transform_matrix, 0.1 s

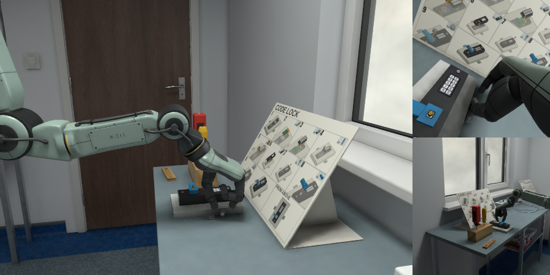R 594 -172 42, 4 10 -99, 92 -38 0, 14, tips 20 33 148, 20 79 150, 8 52 90, -14 49 80. Base. Camera 193 -800 398, 47 85 -24, 87 -49 -1
matrix: 0.380 0.924 0.037 0.594 0.919 -0.382 0.096 -0.172 0.103 -0.002 -0.995 0.042; gripper: 0.014; thumb: 0.020 0.033 0.148; index: 0.020 0.079 0.150; middle: 0.008 0.052 0.090; ring: -0.014 0.049 0.080
base: 0.000 0.000 0.000

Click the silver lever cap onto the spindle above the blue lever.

matrix: 0.371 0.928 0.037 0.595 0.923 -0.373 0.097 -0.171 0.103 -0.002 -0.995 0.030; index: 0.020 0.080 0.150; ring: -0.014 0.048 0.080
base: 0.000 0.000 -0.001
